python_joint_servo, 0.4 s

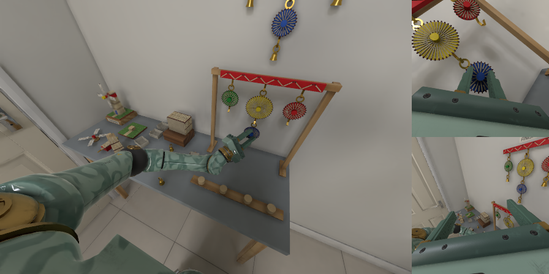R joints 101 49 -22 130 -110 81 10, 340 -114 665, 54 84 -8, 84 -53 9, 110. L joints 60 26 -87 77 -77 -51 -83, 634 39 194, 79 -53 31, 1 -49 -87, 31. Torso joints 322. Base. Head 24 42. Camera 149 34 585, 68 30 -67, 41 -91 0
right.servo_j([1.764, 0.849, -0.381, 2.265, -1.921, 1.408, 0.169])
right.gripper.move(0.110)
left.servo_j([1.046, 0.461, -1.521, 1.347, -1.352, -0.895, -1.440])
left.gripper.move(0.031)
torso.move(0.322)
base.move(0.000, 0.000, 0.000)
head.move(0.421, 0.732)

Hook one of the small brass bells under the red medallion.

left.servo_j([1.035, 0.473, -1.517, 1.376, -1.343, -0.899, -1.462])
